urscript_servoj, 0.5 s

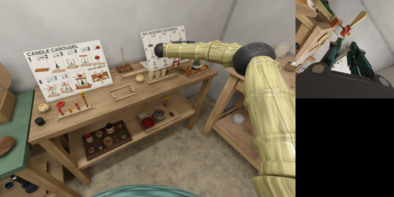R joints 103 16 62 66 29 104 -13, 1037 -245 1049, 47 -88 -5, 47 20 86, 26. Torso joints 538. Base. Head 3 43. Camera 134 4 1392, 73 3 -68, 5 -100 0
servoj([1.7961, 0.2875, 1.0851, 1.1567, 0.5076, 1.8176, -0.2260])
rq_move(196)
set_torso([0.538])
set_base([0.000, 0.000, 0.0000])
set_head([0.0453, 0.7473])

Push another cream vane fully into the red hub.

servoj([1.8276, 0.3190, 1.1090, 1.2306, 0.5053, 1.8672, -0.2408])
set_torso([0.539])
set_base([0.000, 0.000, 0.0002])
